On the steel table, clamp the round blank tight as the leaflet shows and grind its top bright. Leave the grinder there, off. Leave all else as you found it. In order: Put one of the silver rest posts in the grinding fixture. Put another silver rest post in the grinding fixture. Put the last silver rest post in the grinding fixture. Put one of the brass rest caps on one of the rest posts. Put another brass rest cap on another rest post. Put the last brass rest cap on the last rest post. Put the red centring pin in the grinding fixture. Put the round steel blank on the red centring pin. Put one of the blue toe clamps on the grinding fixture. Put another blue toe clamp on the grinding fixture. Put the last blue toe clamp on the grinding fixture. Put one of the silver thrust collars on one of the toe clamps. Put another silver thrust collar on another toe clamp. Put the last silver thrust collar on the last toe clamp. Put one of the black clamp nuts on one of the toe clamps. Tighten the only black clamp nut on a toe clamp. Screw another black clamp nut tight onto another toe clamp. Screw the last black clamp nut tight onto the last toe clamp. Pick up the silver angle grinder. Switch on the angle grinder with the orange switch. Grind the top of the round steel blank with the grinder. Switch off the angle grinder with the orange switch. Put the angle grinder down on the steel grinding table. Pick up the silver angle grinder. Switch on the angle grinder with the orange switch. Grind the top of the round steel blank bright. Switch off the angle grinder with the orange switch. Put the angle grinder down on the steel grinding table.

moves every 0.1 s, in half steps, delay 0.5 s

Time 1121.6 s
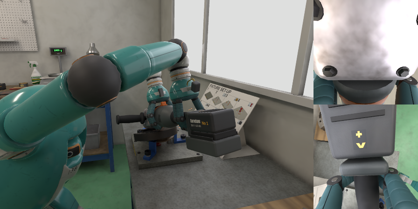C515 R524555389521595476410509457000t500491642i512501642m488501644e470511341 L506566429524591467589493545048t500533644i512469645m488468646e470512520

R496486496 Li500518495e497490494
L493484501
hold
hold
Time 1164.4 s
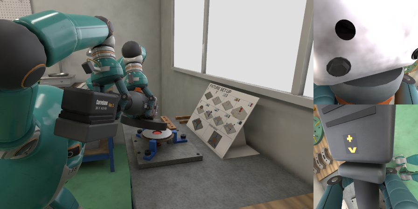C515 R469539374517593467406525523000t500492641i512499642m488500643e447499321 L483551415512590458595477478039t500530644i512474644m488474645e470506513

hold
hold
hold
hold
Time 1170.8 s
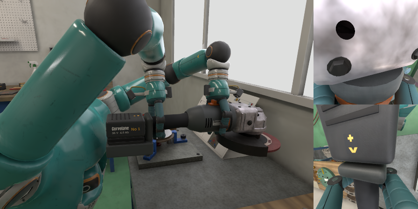C515 R498555380505594465482535592000t500492641i512499642m488500643e485488327 L543555388495594465519466408039t500530644i512474644m488474645e514523473

hold
hold
hold
hold
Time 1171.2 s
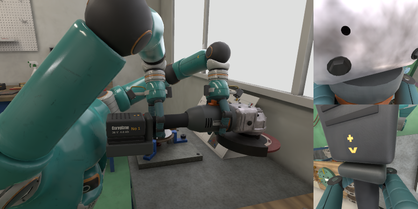C515 R498555380505593465482536592000t500492641i512499642m488500643e485488327 L543556388495593464519466408039t500530644i512474644m488474645e514523473

hold
hold
hold
hold
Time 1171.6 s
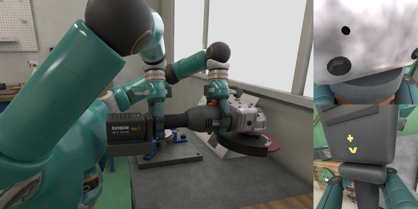C515 R498555380505593465482536592000t500492641i512499642m488500643e485488327 L543556388495593464519466408039t500530644i512474644m488474645e514523473

hold
hold
R507500502 L507494502
R518512502 L518506502
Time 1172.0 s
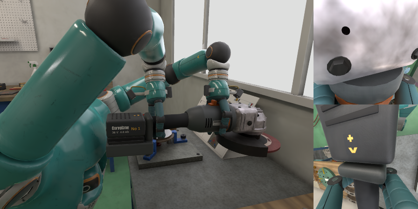C515 R498555380505593465482536592000t500492641i512499642m488500643e485488327 L543556388495593464519466408039t500530644i512474644m488474645e514523473

R537532501501500499500 L538526502501502499500
R552544503499500499500 L552540503
R559552502 L559548502500500500500
R561554503t500514493i500490495 L561548503
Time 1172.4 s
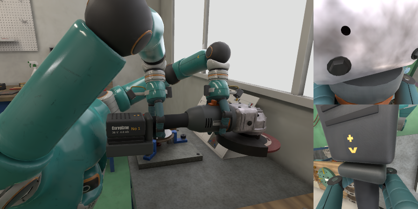C515 R499556380505593465482536592000t500492641i512499642m488500643e486489327 L544556388495593464519466408039t500530644i512474644m488474645e514523473

R558554503501500499500 L556546504500500497500
R554550507500500497500 L554544507
R549548511 L548542513
R545542515 L543538517
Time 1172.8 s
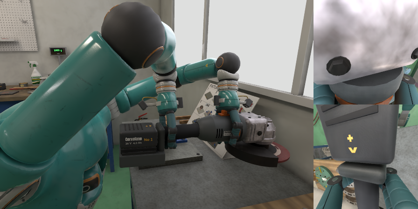C515 R510567380505593463483537591000t500492641i512499642m488500643e492495330 L555567389495593464518465408039t500530644i512474644m488474645e518530470

R536536518 L535528519
R528530521 L528522521
R515526522 L512518522
R501522521 L501516521e497506511
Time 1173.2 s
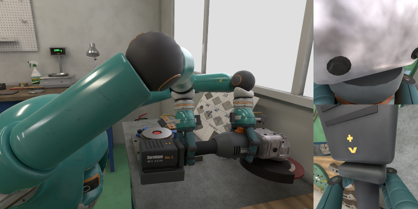C515 R522580381505593463483538591000t500492641i512499642m488500643e499505334 L567581390495593463518464408039t500530644i512474644m488474645e521537467

R491520514 L490514515e495504515
R487520507 L487514507e497502511
R487520501 L487514501e497508508
R493510501 L490508498e498504504
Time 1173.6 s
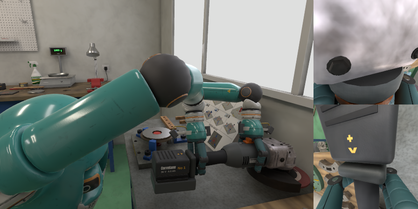C515 R529589385505593463483538591000t500492641i512499642m488500643e502511339 L574589394495593463518464408039t500530644i512474645m488474645e522541465

R493506501 L492510500e500504500
R496498501 L494504500e502496493
R496492501 L494502500e502498493
Le503498492
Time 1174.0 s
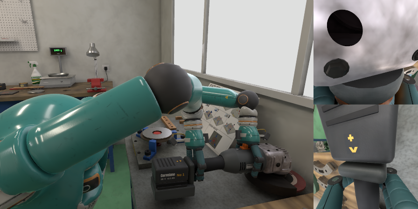C515 R528596387505593463483538591000t500493641i512500642m488500643e503516342 L573595396496592462518463409039t500530644i512474645m488474645e521545469

Rm500486493
hold
hold
L496508498t500488497i500508499m500509498
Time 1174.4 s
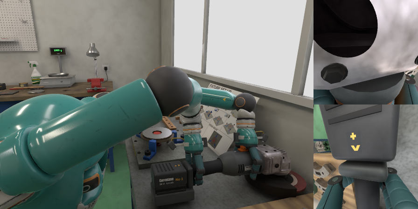C515 R528599387506592462483538591000t500493641i512500643m488500643e503517343 L573597396497592461518462409038t500530644i512475644m488474645e521545470

Lt500496500i500502500m500503500
Lt500501500i500499500m500499500
L496506498506502503500t500501500i500498500m500498500
Lt500502500i500497500m500497500
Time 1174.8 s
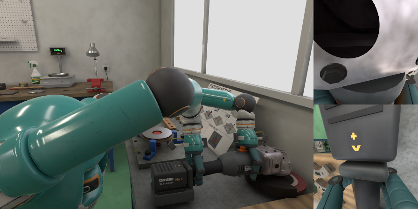C515 R528599387506593462483538591000t500493641i512500643m488500644e504517342 L573597396497592461518462409038t500530644i512475644m488475645e521546470

Lt500503500i500496500m500495500
Lt500514501i500484502m500483501
Lt500525500i500473501m500471500
Lt500529500i500463499m500472500
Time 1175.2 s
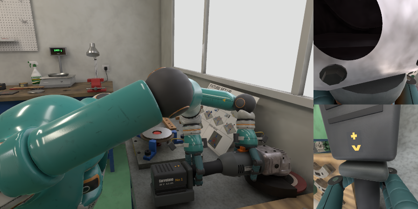C515 R527599387505592462483538591000t500493641i512500643m488500644e504517342 L572598396497592462518463409043t500533644i512473644m488473645e521546470

Lt500518500i500468496m500480500
Li500485499
Li500501501
L496506498i500508503
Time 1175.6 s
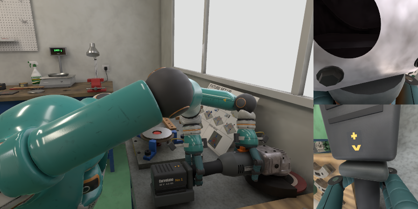C515 R527599387505592462483538591000t500493641i512500643m488500644e504517342 L573598396497592462518463409062t500541645i512463646m488463646e521546470

Lt500499500i500507502
hold
hold
hold
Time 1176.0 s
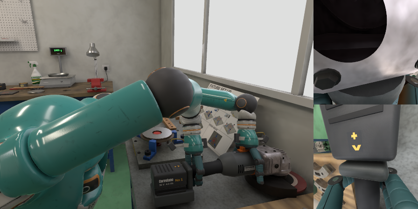C515 R527599387506592462483538591000t500493641i512500643m488500644e504517342 L573598396496593463518464408113t500564645i512430644m488438646e521546469

L496488507e497486503
L497468514
L499446523
L501434530
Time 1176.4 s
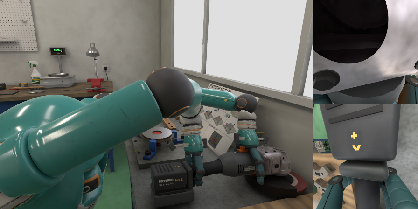C515 R527599387506592462483538591000t500493641i512500643m488500644e504517342 L573598396496593463518464408109t500563645i512437647m488437646e521546469

L501424533
L499426534507498499500
L492432544528496498500
L487440553547494497500
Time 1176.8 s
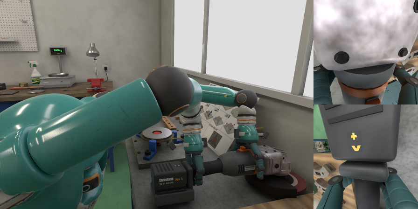C515 R528599387506592462483538591000t500493641i512500643m488500644e503517343 L572593397496593463518464408108t500563645i512438647m488437646e521543470

L486452549548494496500
L488466539541494497500
L492484521526496498500
L496498507
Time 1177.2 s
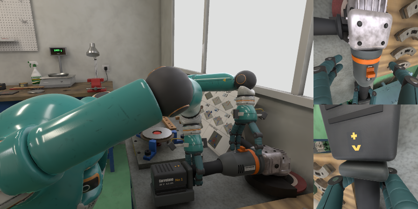C515 R527599387505592462483538591000t500493641i512500643m488500644e504517343 L573577405497595468519469407108t500563645i512438647m488437646e519536472

hold
hold
hold
hold
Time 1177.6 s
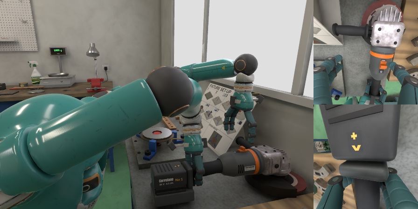C515 R527599387505592462483538591000t500493641i512500643m488500644e504517343 L570568416500600499523499403108t500563645i512438647m488437646e518526466

hold
L496498498
hold
hold
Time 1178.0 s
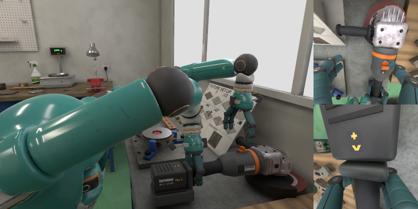C515 R527599387505592462483538591000t500493641i512500643m488500644e504517343 L570569416500600500523500403108t500563645i512438647m488437646e518526466

hold
hold
hold
hold
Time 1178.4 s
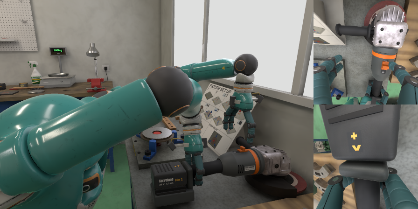C515 R527599387505592462483538591000t500493641i512500643m488500644e504517343 L570569416500600500523500403108t500563645i512438647m488437646e518526466

hold
hold
hold
hold
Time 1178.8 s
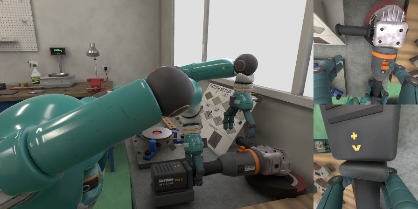C515 R527599387505592462483538591000t500493641i512500643m488500644e504517343 L570569416500600500523500403108t500563645i512438647m488437646e518526466

hold
hold
hold
hold
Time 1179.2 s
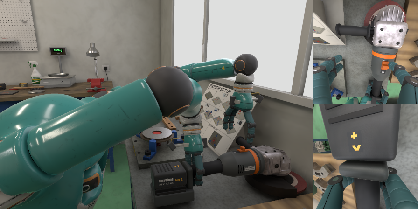C515 R527599387505592462483538591000t500493641i512500643m488500644e504517343 L570569416500600500523500403108t500563645i512438647m488437646e518526466

hold
hold
hold
hold
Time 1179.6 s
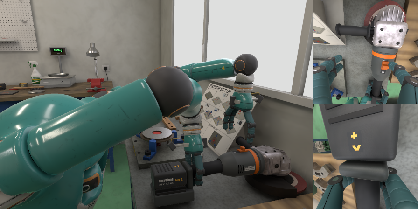C515 R527599387505592462483538591000t500493641i512500643m488500644e504517343 L570569416500600500523500403108t500563645i512438647m488437646e518526466

hold
hold
hold
hold
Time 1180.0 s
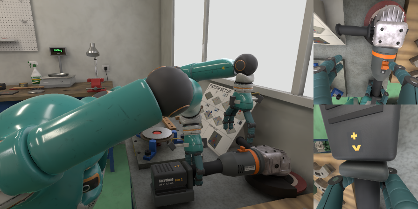C515 R527599387505592462483538591000t500493641i512500643m488500644e504517343 L570569416500600500523500403108t500563645i512438647m488437646e518526466

hold
hold
hold
hold
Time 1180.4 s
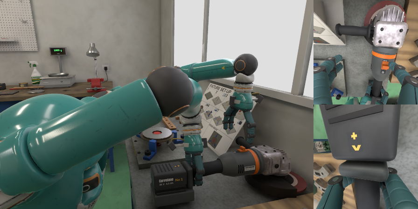C515 R527599387505592462483538591000t500493641i512500643m488500644e504517343 L570569416500600500523500403108t500563645i512438647m488437646e518526466

hold
hold
hold
hold
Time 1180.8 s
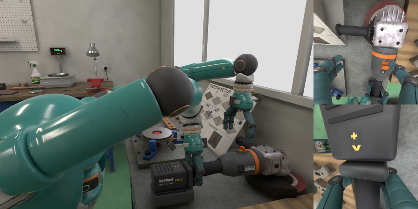C515 R527599387505592462483538591000t500493641i512500643m488500644e504517343 L570569416500600500523500403108t500563645i512438647m488437646e518526466

hold
hold
hold
hold
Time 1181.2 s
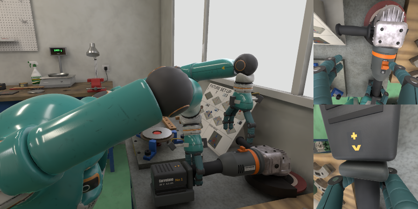C515 R527599387505592462483538591000t500493641i512500643m488500644e504517343 L570569416500600500523500403108t500563645i512438647m488437646e518526466

hold
hold
hold
hold
